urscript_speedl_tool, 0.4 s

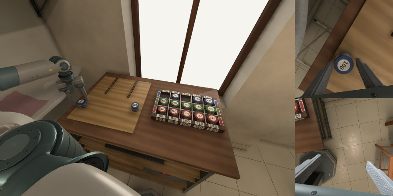R 518 296 69, 0 100 0, 82 0 -57, 128. L -434 530 528, 0 100 0, 90 -1 43, 67. Base. Head 35 43. Camera 579, 0 69 72, 100 0 0

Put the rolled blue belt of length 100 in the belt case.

speedl(in_tool([0.000, 0.000, 0.000, 0.00, 0.00, 0.00]), a=5) # right
rq_move(0) # right
speedl(in_tool([0.002, 0.000, 0.001, 0.00, -0.01, 0.00]), a=5) # left
rq_move(163) # left
set_base([0.000, 0.000, 0.000])
set_head([0.00, 0.00])
